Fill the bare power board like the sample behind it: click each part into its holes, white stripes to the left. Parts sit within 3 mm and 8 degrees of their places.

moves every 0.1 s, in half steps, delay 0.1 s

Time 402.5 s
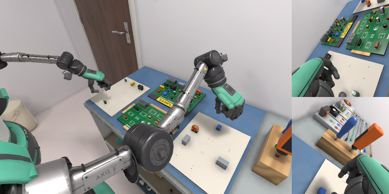C541 R566610344499600499572500430021t515521624i515571625m507544574r490540566l479539559e494584299 L431611401502600502402502478017t517476607i517431607m506456574r490460566l479461559e322556398

R500536500e509568504 Le498544504
R498532499e510566507 L502500501e500544504
R498528499e508556506 Le502538505
R500522500e498548513 L500500500e500530504
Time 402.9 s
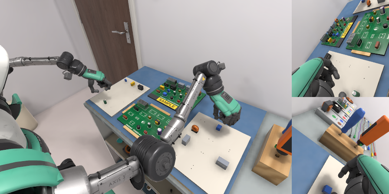C541 R565617344499600499572500430021t515521624i515571625m507544574r490540566l479539559e496597300 L431612401502600502402502478017t517476607i517431607m506456574r490460566l479461559e322565399

R500514500e491538518 Le501522503
R498512499e489530517 L498502499
R498508499e492520512
Re495510506
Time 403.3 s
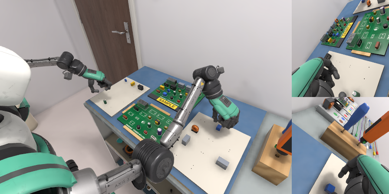C541 R565620344499600500572500430021t515521624i515571625m507544574r490540566l479539559e495604303 L431612401502600502402502478017t517476607i517431607m506456574r490460566l479461559e322569400

R501500498
hold
hold
hold
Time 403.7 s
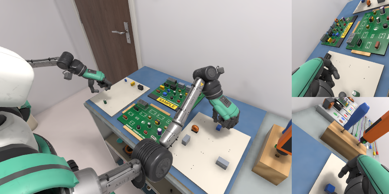C541 R566620344499600499572500430021t515521624i515571625m507544574r490540566l479539559e494604303 L431612401501600502402502478017t517476607i517431607m506456574r490460566l479461559e322569400

Lt500501501i499499502
Lt501506509i498492511
Lt502519516i497478517
Lt502530516i499471514
Lt499529508i500477506
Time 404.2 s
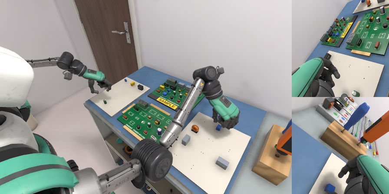C541 R566620344499600499572500430021t515521624i515571625m507544574r490540566l479539559e494604303 L431612401501600502402502478036t518487619i514415623m506456574r490460566l479461559e322569400

Lt497519500i501485499
hold
hold
Lt499502500
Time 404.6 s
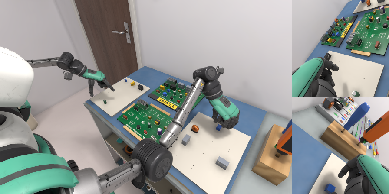C541 R566620344499600499572500430021t515521624i515571625m507544574r490540566l479539559e494604303 L431612401501600502402502478070t516511623i515395624m506456574r490460566l479461559e322569400

hold
Lt499494502i500502501
L500502500498502499500t500486502i500507502
L498502499498506499500t500484501i500511501
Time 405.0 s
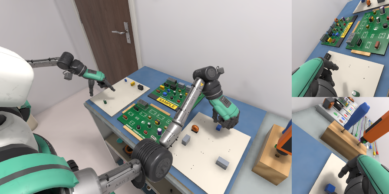C541 R566620344499600499572500430021t515521624i515571625m507544574r490540566l479539559e494604303 L431612401502600501402502479065t515507624i515397625m506456574r490460566l479461559e322569400

L498504499500514500500t500488500i500512501
L498504499500520500500t500491500i500511500
L498506499500528500500t500489500i500512500
L498506499500536500500t500486500i500512500
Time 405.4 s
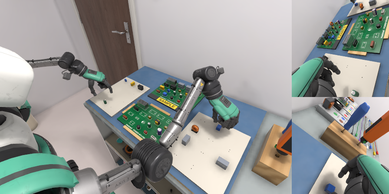C541 R566620344499600499572500430021t515521624i515571625m507544574r490540566l479539559e494604303 L431613401502600501400502492042t515492625i515412626m506456574r490460566l479461559e321570400

L498508499500540500500i500511500
L500508500500542500500t500490500i500512500
L500510500502542501500t500502500i500502500
L498510499502544501500t500497499i500505499m500500499r500500499
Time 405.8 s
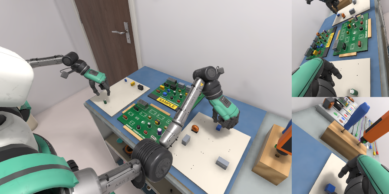C541 R566620344499600499572500430021t515521624i515571625m507544574r490540566l479539559e494604303 L431615401501600501402501522024t515480625i515426626m506456574r490460566l479461559e324570401

L497512501501544503500t500499500i500504500m500500501r500499500
L497510501499542502500t500496500m500500501
L498512499500540500500t500496500i500504500m500500501e523494512
L498512499500540500500
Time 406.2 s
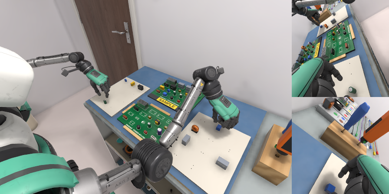C541 R566620344499600499572500430021t515521624i515571625m507544574r490540566l479539559e494604303 L430617401500600500413500550020t515478625i515429626m506456575r490459566l479461559e328570404

L498512499502534501500t500492498i500508498m500500498r500500498l500500499
L498514499502528501500t500501500i499500500m500500499r500501500l500500501
L500514500500518500500t500497500i500504500r500500499l500499500
L500512500500510500500t500502501i500497501m500500501r500500501l500500501
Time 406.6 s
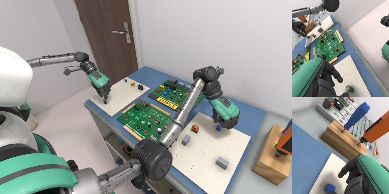C541 R566621344499600499572500430021t515521624i515571625m507544574r490540566l479539559e494604303 L430620401500600501426499567015t515475624i515432625m506456573r490460566l479461559e332570405

L499508497
hold
hold
hold
L498504499t500497500i500504500
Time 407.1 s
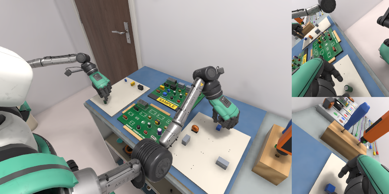C541 R566620344499600499572500430021t515521624i515571625m507544574r490540566l479539559e494604303 L430621401500600501427499568016t515475624i515431625m507456574r490460566l479461560e332570406

L496510498t500495499i500504499m500500499r500500499l500500499
L496518498500502500500t500498500i500502500m499500500r499500500l501500500
L498522499t500498500i500502500
L501520498t500494499i500506499m500500499r500500499l500500499
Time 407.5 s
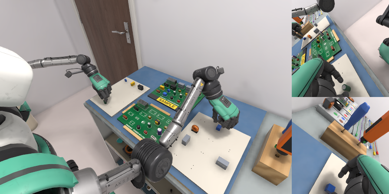C541 R566620344499600499572500430021t515521624i515571625m507544574r490540566l479539559e494604303 L429624401500600501427499569012t515472624i515434625m506457574r490460566l479461560e332571406

L501514498t500499500i500501500m500500501r501500500l500499500
L500506500t500501500l500500501
Lm500500501r500500501l500500501
hold
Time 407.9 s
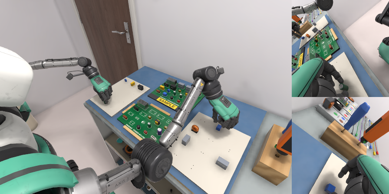C541 R566620344499600499572500430021t515521624i515571625m507544574r490540566l479539559e494604303 L430626401500600501427499569010t515471624i516435625m506457575r491460566l479461560e332572406

hold
Lt500496500i500504500
L501500498
Lt500496500i500504500
Lt500496500i500505500
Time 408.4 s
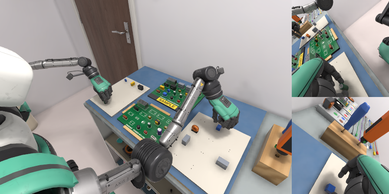C541 R566620344499600499572500430021t515521624i515571625m507544574r490540566l479539559e494604303 L430626400500600501427499569005t515468624i516439625m506457574r490460566l478461560e333572406

hold
Lt500497500
Lt500496499i501505499m500500499r500500499l501500499
Lt500499500i500501500l501500500
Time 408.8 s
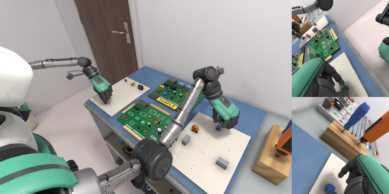C541 R566620344499600499572500430021t515521624i515571625m507544574r490540566l479539559e494604303 L430626400500600501427499569001t515466624i516442626m506456574r490460566l479461560e333571406

Lt500497499i501504499
Lt500493498i501508497m500500498r500500498l500500498
Lt500499500i500502500m500501500r500500501l500500499
Lt500495499i500505499m500500499r499500500
Lt501491497i501509497m500500497r500500498l500499498
Lt501488497i502511496m500500497l501500497
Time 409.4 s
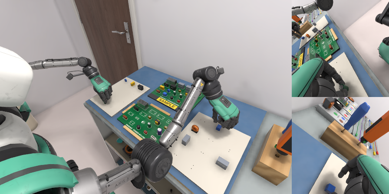C541 R566621344499600499572500430021t515521624i515571625m507544574r490540566l479539559e494604303 L430626400500600501427499569000t515464624i516445625m506456573r490460566l479461559e333572406

Lt501492498i501508497m500500497r500500497l501499497
Lt501494498i501505498m500500497r500500497l501499498
Lt501496499i500502499m500500497r500500497l500499498
Li500503499m500500497
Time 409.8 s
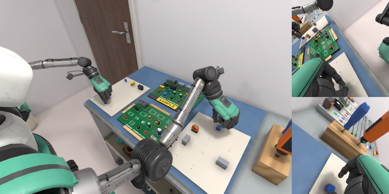C541 R566620344499600499572500430021t515521624i515571625m507544574r490540566l479539559e494604303 L430626400500600501427499569000t514464624i516446625m507456570r490460562l479460555e333572406

Lt501497500i500501500r500499499
Lt501498500i501503500m499500500l500500501
Li500502500m500501501r500499501
Li500501499m500501502r500500502l500501502
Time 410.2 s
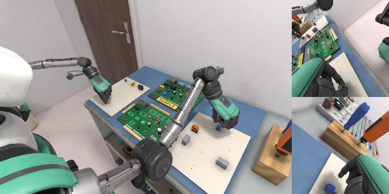C541 R566620344499600499572500430021t515521624i515571625m507544574r490540566l479539559e494604303 L430626400500600501427499569000t515463624i517445626m506456568r490459560l478460555e333571406

Li500501499m500500502
Lt500499500i500499500m500500502r499500502l501501501
L498502499t499503500i499495501m500500502r499500502l501500502
Lt499508500i498491501m500500504r500500503l501500503
